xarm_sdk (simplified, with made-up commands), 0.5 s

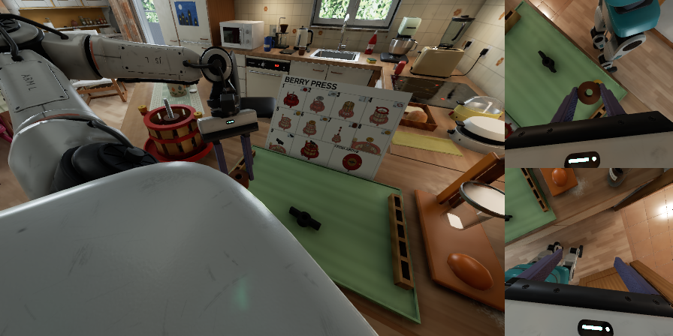R 330 -280 347, 0 0 -100, 0 -100 0, 128. L 250 352 131, -5 -34 -94, -99 15 0, 52. Base. Head 58 44. Camera 114 70 471, 38 61 -69, 85 -53 0
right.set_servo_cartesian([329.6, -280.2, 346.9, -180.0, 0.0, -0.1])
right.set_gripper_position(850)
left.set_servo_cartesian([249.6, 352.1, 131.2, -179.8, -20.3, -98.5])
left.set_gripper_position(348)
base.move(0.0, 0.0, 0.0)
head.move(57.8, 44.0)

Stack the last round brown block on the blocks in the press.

right.set_servo_cartesian([329.6, -280.4, 347.0, -180.0, -0.1, -0.1])
left.set_servo_cartesian([244.5, 460.0, 184.4, -179.9, -20.0, -80.5])
left.set_gripper_position(276)
head.move(57.7, 44.0)
